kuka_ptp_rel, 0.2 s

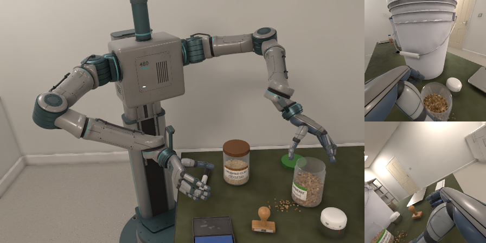R joints 88 47 59 116 -40 65 -1, 590 -34 861, 56 79 -26, 82 -58 1, 93, tips 15 -10 122, 21 103 119, 4 105 123, -13 105 119, -28 102 98. L joints 104 53 65 92 36 57 -76, 705 253 894, 42 -38 -82, -67 -75 0, 93, tips 15 10 122, 21 -103 119, 4 -105 123, -13 -106 119, -28 -102 98. Torso joints 733. Camera 1260 -397 1460, -81 35 -47, 44 90 -8

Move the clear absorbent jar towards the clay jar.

R: PTP_REL {A1 -0.01, A2 0.01, A3 0.00, A4 -0.05, A5 0.00, A6 -0.07, A7 0.06}
L: PTP_REL {A1 -2.40, A2 -3.03, A3 -0.16, A4 -3.11, A5 -0.92, A6 -1.62, A7 2.51}
L: SET_thumb({thumb_x 0.0, thumb_y -2.5, thumb_z 0.0})
L: SET_index({index_x 0.0, index_y 2.0, index_z 0.5})
L: SET_middle({middle_x 0.0, middle_y 2.5, middle_z 0.0})
L: SET_ring({ring_x 0.0, ring_y 2.5, ring_z 0.0})
L: SET_little({little_x 0.0, little_y 1.5, little_z 1.0})
